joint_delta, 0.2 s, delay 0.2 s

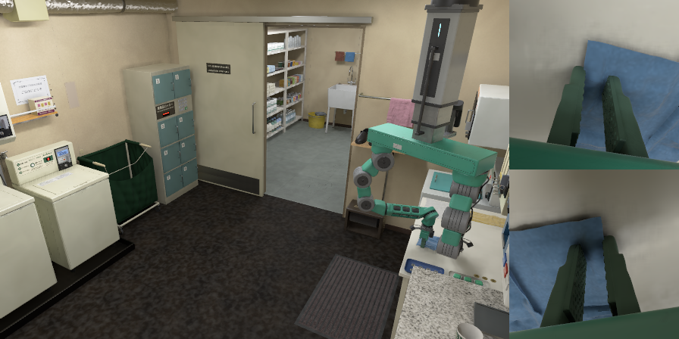R joints -19 -43 37 94 148 104 55, 279 -143 -2, 4 1 -100, -93 -36 -4, 19. L joints -47 -39 39 88 144 106 124, 223 10 -2, 4 1 -100, 94 35 4, 19. Torso joints 472. Base. Camera -1705 -918 1359, 52 75 -40, 82 -57 0

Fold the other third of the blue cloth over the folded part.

R499502494497506487508481 L499502494497502489507481 B500500500
